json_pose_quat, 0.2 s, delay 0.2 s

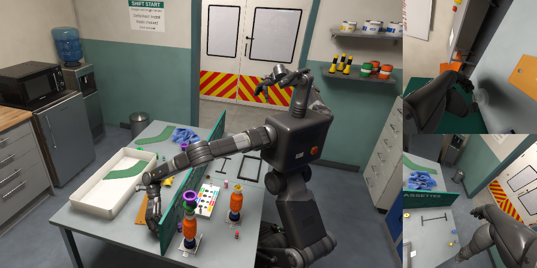R 416 -130 392, 0 0 -100, 100 0 0, 96, tips 15 -12 123, 21 106 124, 4 106 125, -13 107 122, -28 104 102. L 26 724 48, -36 -34 -87, 69 -73 0, 31, tips 15 -24 125, 24 -70 125, 6 -70 126, -10 -41 66, -21 -40 59. Base. Camera -757 961 1009, 75 -42 -50, -47 -88 3
{"right": {"position": [0.416, -0.130, 0.392], "rotation": [0.002, 0.707, 0.707, 0.001], "gripper": 0.096, "thumb": [0.015, -0.012, 0.123], "index": [0.021, 0.106, 0.124], "middle": [0.004, 0.106, 0.125], "ring": [-0.013, 0.107, 0.122], "little": [-0.028, 0.104, 0.102]}, "left": {"position": [0.026, 0.724, 0.048], "rotation": [0.095, 0.898, 0.357, -0.238], "gripper": 0.031, "thumb": [0.015, -0.024, 0.125], "index": [0.024, -0.070, 0.125], "middle": [0.006, -0.070, 0.126], "ring": [-0.010, -0.041, 0.066], "little": [-0.021, -0.040, 0.059]}, "base": [0.000, 0.000, 0.000]}

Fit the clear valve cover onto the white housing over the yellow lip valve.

{"left": {"position": [0.020, 0.719, 0.038], "index": [0.024, -0.071, 0.125], "middle": [0.006, -0.070, 0.125], "ring": [-0.010, -0.041, 0.065], "little": [-0.022, -0.040, 0.060]}}
